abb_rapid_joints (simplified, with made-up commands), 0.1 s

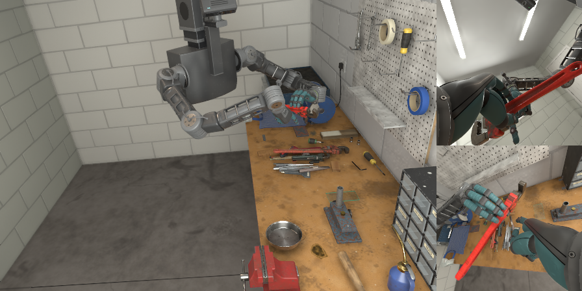R joints 64 13 -52 76 -85 97 -140, 468 51 423, -84 21 -50, 51 61 -60, 0, tips 26 83 87, 27 143 97, 5 41 64, -10 38 58. L joints 21 52 -27 106 154 -45 -90, 501 130 445, 23 -87 -43, -11 41 -90, 27, tips 15 -23 125, 23 -65 125, 4 -66 125, -13 -67 121. Torso joints 692. Camera 1480 -920 1061, -74 47 -48, 58 80 -11
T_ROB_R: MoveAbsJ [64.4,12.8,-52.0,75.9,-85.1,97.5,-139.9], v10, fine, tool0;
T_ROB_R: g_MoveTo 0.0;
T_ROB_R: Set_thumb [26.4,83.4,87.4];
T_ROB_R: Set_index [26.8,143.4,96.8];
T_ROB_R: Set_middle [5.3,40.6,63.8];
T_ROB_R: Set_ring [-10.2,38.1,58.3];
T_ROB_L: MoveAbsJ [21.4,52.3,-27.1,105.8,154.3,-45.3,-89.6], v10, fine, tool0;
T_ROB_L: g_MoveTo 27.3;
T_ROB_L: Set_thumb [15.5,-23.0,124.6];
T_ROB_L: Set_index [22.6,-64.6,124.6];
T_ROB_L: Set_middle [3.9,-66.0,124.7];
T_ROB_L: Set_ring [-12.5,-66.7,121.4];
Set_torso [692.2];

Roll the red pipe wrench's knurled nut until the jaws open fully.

T_ROB_R: MoveAbsJ [66.3,12.9,-53.2,76.9,-83.2,96.8,-138.0], v150, fine, tool0;
T_ROB_R: Set_thumb [26.6,83.3,87.4];
T_ROB_R: Set_index [26.9,143.5,96.6];
T_ROB_R: Set_middle [5.3,40.1,64.0];
T_ROB_R: Set_ring [-10.2,37.5,58.9];
T_ROB_L: MoveAbsJ [21.6,52.4,-27.1,105.8,154.3,-45.3,-89.5], v50, fine, tool0;
T_ROB_L: g_MoveTo 12.8;
T_ROB_L: Set_thumb [19.7,-69.1,102.6];
T_ROB_L: Set_index [20.6,-45.1,117.4];
T_ROB_L: Set_middle [4.4,-55.3,120.2];
T_ROB_L: Set_ring [-12.2,-60.8,119.7];
Set_torso [693.2];
